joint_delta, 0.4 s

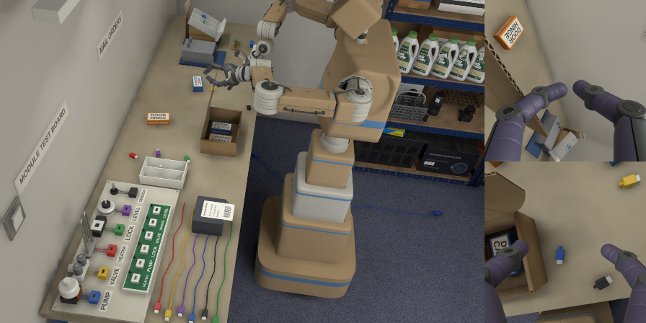R joints 94 31 -109 109 -61 -31 -88, 473 -201 154, 50 6 -86, -26 -94 -22, 77, tips 0 -47 146, 0 47 147. L joints 91 11 -96 97 -41 -57 -48, 564 -9 311, 86 -31 -40, 38 -13 91, 5, tips 0 16 146, 0 -5 143. Torso joints 567. Base. Camera 330 1589 1428, 3 -71 -70, -99 -12 8

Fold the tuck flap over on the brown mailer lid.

R500538544402562552516501t500500500i500500500 L486502431576580397500520t500501500i500478506 B500500500
